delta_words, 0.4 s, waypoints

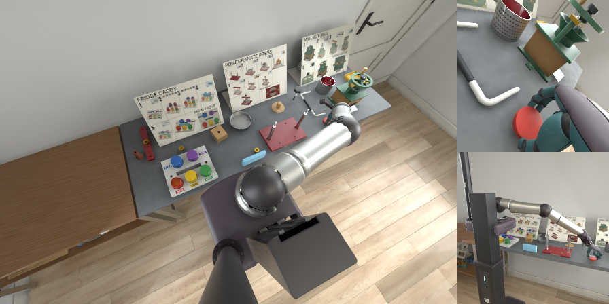R 628 874 632, 0 100 0, 72 0 69, 52, tips 15 14 124, 25 81 125, 6 81 125, -10 42 56, -22 42 51. Base. Camera 904, 0 90 43, 100 0 0

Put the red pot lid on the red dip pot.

R left 13 up 154 near 5 tipaway 0 close 14t501524496i498487498m500488497r500500500l500500500 B500500500
